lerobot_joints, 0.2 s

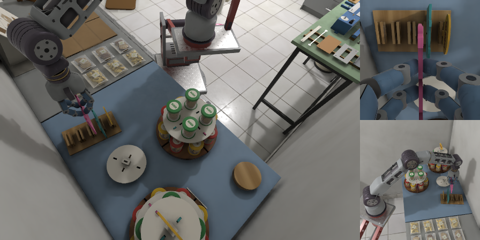R joints 49 44 68 1 67 -162, 743 -519 1000, 2 0 -100, -39 92 -1, 0, tips 18 -6 146, 18 8 146, -18 8 146, -18 -7 146. Torso joints 399. Base. Camera 1131 -294 1543, -47 14 -87, 18 98 7
{"j1.pos": 48.8, "j2.pos": 44.2, "j3.pos": 67.6, "j4.pos": 0.5, "j5.pos": 67.4, "j6.pos": -162.0, "grip.pos": 0, "thumb_x.pos": 18.5, "thumb_y.pos": -6.0, "thumb_z.pos": 146.0, "index_x.pos": 18.4, "index_y.pos": 8.2, "index_z.pos": 146.1, "middle_x.pos": -18.4, "middle_y.pos": 7.5, "middle_z.pos": 145.7, "ring_x.pos": -18.4, "ring_y.pos": -6.7, "ring_z.pos": 145.8, "t1.pos": 398.7, "forward.pos": 0.0, "left.pos": 0.0, "turn_left.pos": 0.0}

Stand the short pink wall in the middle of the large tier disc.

{"j1.pos": 45.4, "j2.pos": 38.3, "j3.pos": 76.0, "j4.pos": 0.6, "j5.pos": 65.2, "j6.pos": -159.3, "grip.pos": 0, "thumb_x.pos": 18.0, "thumb_y.pos": 20.8, "thumb_z.pos": 129.1, "index_x.pos": 18.4, "index_y.pos": -31.0, "index_z.pos": 117.9, "middle_x.pos": -18.4, "middle_y.pos": -29.1, "middle_z.pos": 120.1, "ring_x.pos": -18.4, "ring_y.pos": 30.1, "ring_z.pos": 119.0, "t1.pos": 398.6, "forward.pos": 0.1, "left.pos": 0.0, "turn_left.pos": 0.0}
